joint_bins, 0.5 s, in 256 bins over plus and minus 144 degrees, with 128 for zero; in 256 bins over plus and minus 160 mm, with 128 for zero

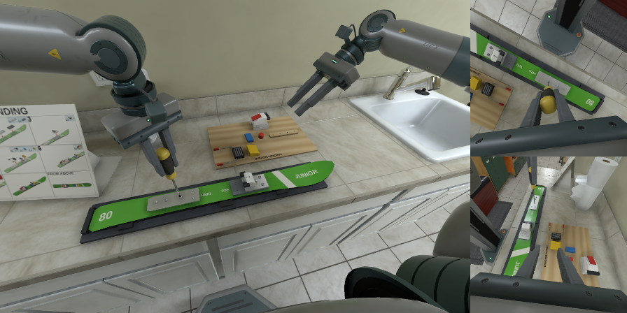R joints 110 67 -100 94 -45 78 -64, 577 -328 228, 0 66 -75, 100 -1 0, 44. L joints 117 28 -98 123 -68 82 -52, 452 79 191, 1 0 -100, -60 80 0, 29. Torso joints 711. Base. Head -14 46. Camera 134 -21 523, 67 -16 -72, -23 -97 0

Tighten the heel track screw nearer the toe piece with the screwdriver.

128 128 128 128 128 128 128 88 122 128 135 128 126 134 75 0 128 128 128 128 128 128
